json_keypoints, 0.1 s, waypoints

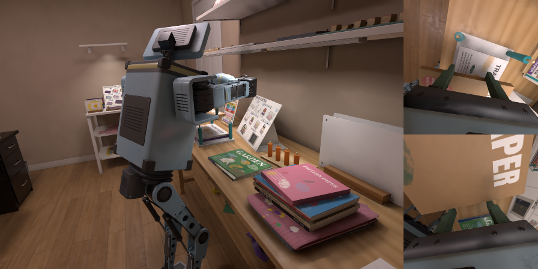R 397 71 192, -2 -6 -100, 94 -33 0, 70. L 496 353 195, 1 5 -100, 94 -33 -1, 70. Base. Camera -570 -942 535, 62 72 -31, 74 -67 -7
{"right": {"points": [399.1, 77.8, 312.0, 354.4, 85.6, 192.2, 438.9, 55.5, 192.3]}, "left": {"points": [495.4, 346.9, 314.7, 538.9, 338.1, 194.4, 453.7, 368.4, 195.4]}, "base": [0.0, 0.0, 0.000]}

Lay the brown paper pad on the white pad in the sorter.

{"right": {"points": [398.6, 81.5, 315.6, 355.8, 92.6, 195.3, 440.9, 63.6, 195.9]}, "left": {"points": [493.5, 337.7, 316.6, 535.6, 325.8, 196.0, 450.6, 356.5, 197.2]}, "base": [0.0, 0.2, 0.000]}
